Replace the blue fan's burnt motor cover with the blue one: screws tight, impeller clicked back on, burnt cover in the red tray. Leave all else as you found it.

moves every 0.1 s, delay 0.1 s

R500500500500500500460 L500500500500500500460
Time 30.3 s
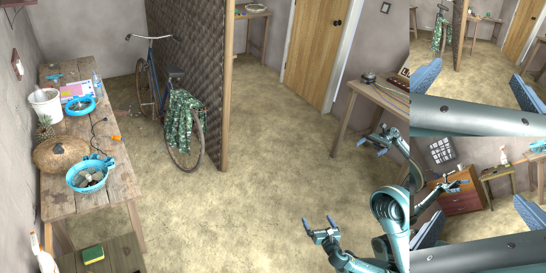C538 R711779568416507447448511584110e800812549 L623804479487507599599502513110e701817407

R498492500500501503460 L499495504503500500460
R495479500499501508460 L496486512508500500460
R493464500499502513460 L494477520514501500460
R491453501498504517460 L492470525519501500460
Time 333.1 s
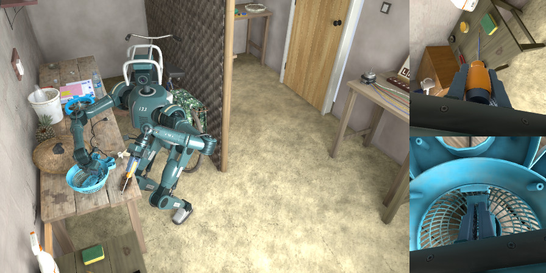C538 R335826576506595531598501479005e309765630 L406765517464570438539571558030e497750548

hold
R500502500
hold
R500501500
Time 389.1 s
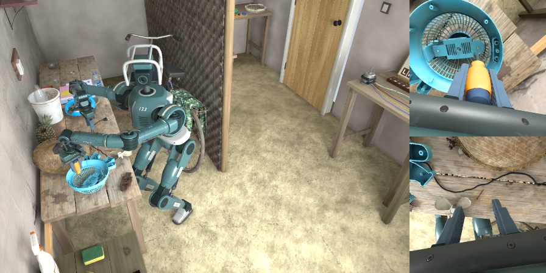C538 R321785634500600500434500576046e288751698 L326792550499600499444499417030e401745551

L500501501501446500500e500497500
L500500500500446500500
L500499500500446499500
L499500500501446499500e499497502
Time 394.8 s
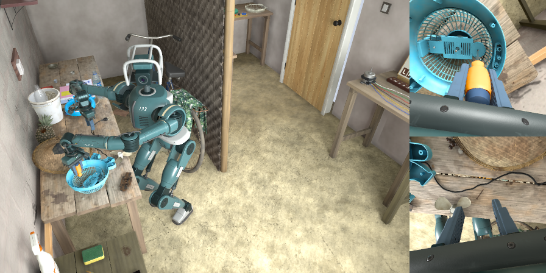C538 R322785634500600500434500575046e288751698 L326797550499600500440499420030e402747550

L500510499500555500500
L500510499500555500500e501505499
L500510499500556500500e500505499
L500510500500556500500e499504500
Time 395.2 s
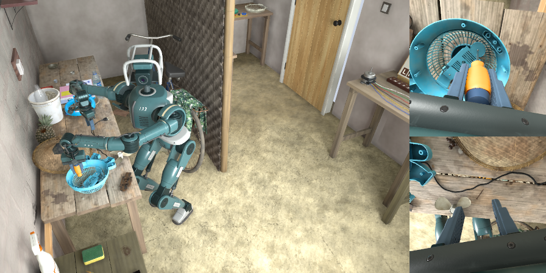C538 R322785634500600500434500576046e288751698 L326797550499600500400499497030e402748550

L500510500500555500500
L500510500499555500500
L500510500500556500500
L500510500500556500500e498503500
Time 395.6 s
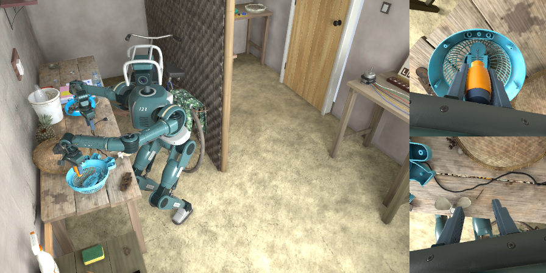C538 R322785634500600500434500576046e288752697 L326797550499600500421499561030e402748550

L500509500500552500500
L500507500500533499500
L500504500500514499500
L500500500
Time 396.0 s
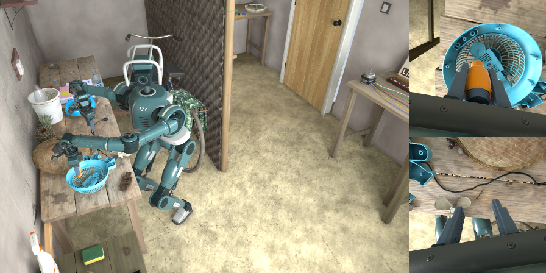C538 R322785634500600500434500576046e288752697 L326797550500600500468500595030e401749550

L500496499500498500500
L500495499501478499500
L500496500501458499500
L500500501500448499500e501497500
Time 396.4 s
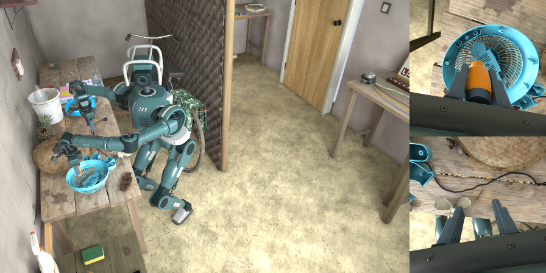C538 R321785634500600500434500576046e288752697 L326796550500600501441499581030e401748551

L500501500500447500500
L500500500500446500500
L501500500500446499500
L500500500500446499500e499496501
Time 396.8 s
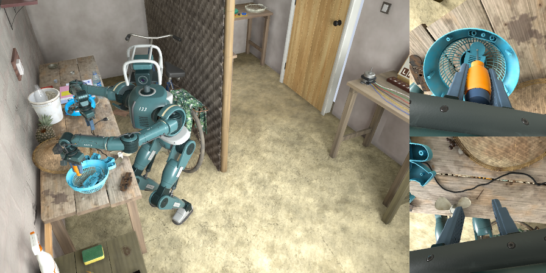C538 R321785634500600500434500576046e288751697 L326796550499600500403499524030e401748550

L500500500500446499500
L500499500500446500500
L500500501501447500500
L500500500501446500500e500497500
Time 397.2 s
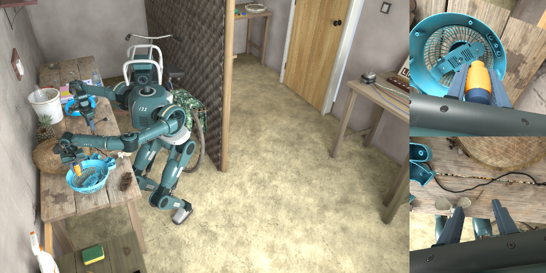C538 R321785634500600500434500576046e288751697 L326796550499600500415499448030e401747551

L500500500500446499500
L500499501500446499500
L500500501500446499500e501498501
L500500500501447500500
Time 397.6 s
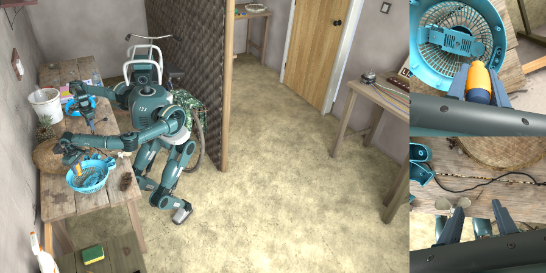C538 R321785634500600500434500576046e288751697 L326796550500600499478499402030e401746551

L500500500501447500500e500497500
L500500500500446499500
L500500500500446499500
L500500500500446500500e500497500
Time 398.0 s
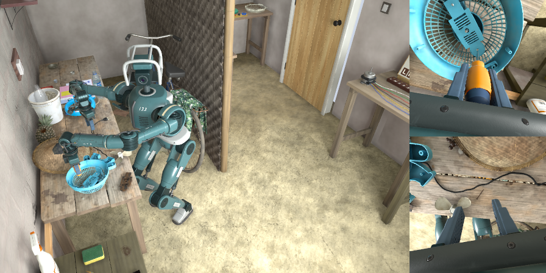C538 R321785634500600500434500576046e288751698 L326796550500600499554499416030e401745551

L500500500501446500500
L499500500501446500500
L499500500500446499500e499495503
L500500500500447499500
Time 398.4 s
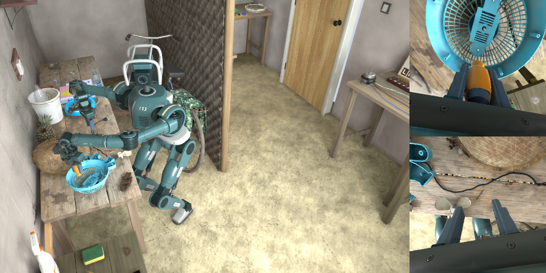C538 R321785634500600500434500576046e288751698 L326796550500600500598500480030e401744551

L500499500500447500500
L500500500500446500500
L500500500501446499500e501497501
L500500500501446499500
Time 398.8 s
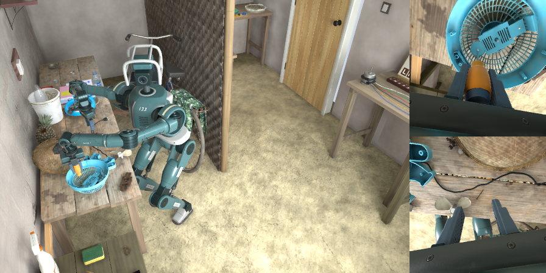C538 R321785634500600500434500576046e288751698 L326796550500600500583500556030e401743552

L500499499500450500500
L500500500500468500500
hold
hold
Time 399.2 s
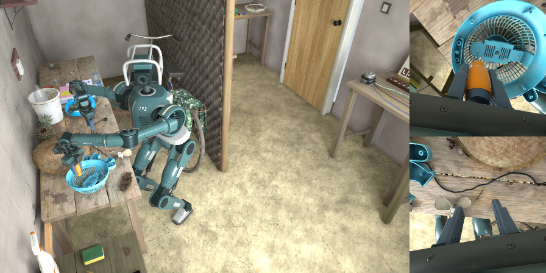C538 R321785634500600500434500576046e288751698 L326796550500600501539499592030e401742552

hold
L499501500
L499503500
L500505501
L500506501
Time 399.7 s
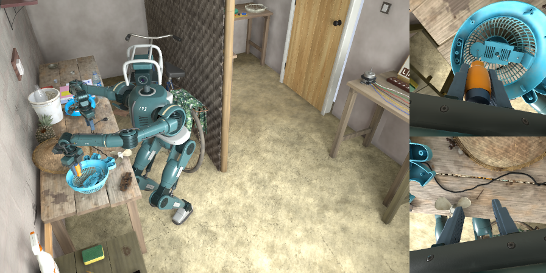C538 R321785634500600500434500576046e288751698 L326797550500600501539499592030e401743552

L501506500e500498500
L501508500500503500500
L501509500500522500500
L500509500500542500500
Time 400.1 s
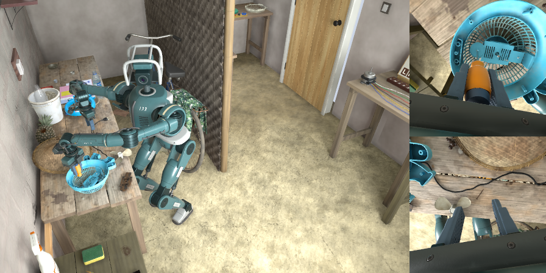C538 R322785634500600500434500576046e288751698 L326797550499600500544500590030e401742552

L500509500500552500500
L500509500500555500500e499506499
L501509500499556500500e499503499
L501509500499553500500
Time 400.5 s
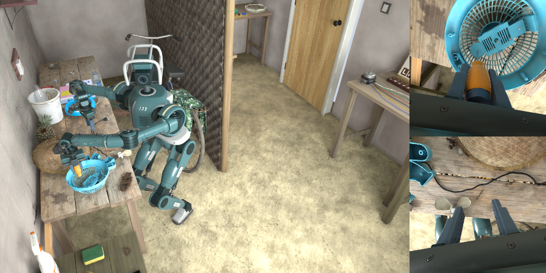C538 R322785634500600500434500576046e288751698 L326797550500600500593500537030e401743552

L500509499500541500500
L500509499500528499500
L500509500500521500500
L501509500500519500500
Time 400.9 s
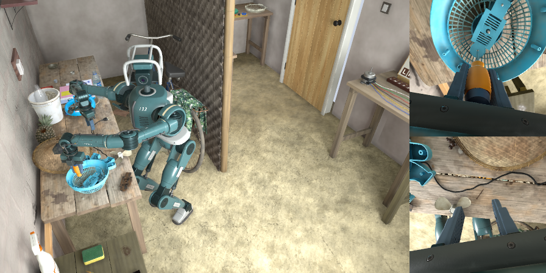C538 R322785634500600500434500576046e288751698 L326797550500600500599500485030e401744552

L500509499500519500500
L500509499500522500500
L500509499499534500500e500503499
L500509499499547500500e501503499
